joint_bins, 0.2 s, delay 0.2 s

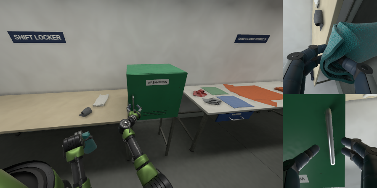R joints -50 46 60 -81 -66 -19, 728 295 1020, 91 42 -3, -42 91 0, 44, tips 0 -30 145, 12 31 146, -12 31 146. L joints 48 4 126 -1 -100 2, 436 623 871, 60 71 -35, -22 -27 -94, 5, tips 0 10 142, 12 -13 145, -12 -12 145. Torso joints 458. Base. Head 18 28. Camera 120 31 1492, 84 27 -47, 31 -95 0

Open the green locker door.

129 139 107 122 131 140 75 128 129 128 128 128 128 128 127 128 128 128 128 128 128 128 0 128 128 128 128 128 128 128 128 128 128 128 128 128 128 128
